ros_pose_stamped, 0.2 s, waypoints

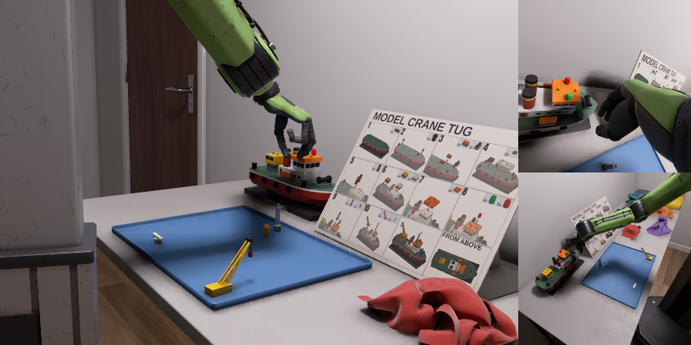R 414 -557 159, -1 -2 -100, -33 -94 3, 15, tips 15 31 125, 24 61 125, 6 61 125, -10 40 66. Base. Camera -816 -159 397, 95 -24 -22, -24 -97 2
pose: {position: {x: 0.4142, y: -0.5575, z: 0.1586}, orientation: {x: 0.986, y: -0.167, z: -0.003, w: 0.013}}
gripper: {position: 0.0152}
thumb: {thumb_x: 0.0149, thumb_y: 0.0311, thumb_z: 0.1245}
index: {index_x: 0.0236, index_y: 0.0614, index_z: 0.1250}
middle: {middle_x: 0.0063, middle_y: 0.0612, middle_z: 0.1249}
ring: {ring_x: -0.0099, ring_y: 0.0403, ring_z: 0.0663}
base: {forward: 0.0000, left: 0.0000, turn_left: 0.000}

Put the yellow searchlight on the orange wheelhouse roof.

pose: {position: {x: 0.3722, y: -0.5221, z: 0.1394}, orientation: {x: 0.971, y: -0.239, z: -0.003, w: 0.019}}
gripper: {position: 0.0146}
thumb: {thumb_x: 0.0154, thumb_y: 0.0310, thumb_z: 0.1244}
index: {index_x: 0.0236, index_y: 0.0615, index_z: 0.1250}
middle: {middle_x: 0.0063, middle_y: 0.0609, middle_z: 0.1248}
ring: {ring_x: -0.0099, ring_y: 0.0403, ring_z: 0.0664}
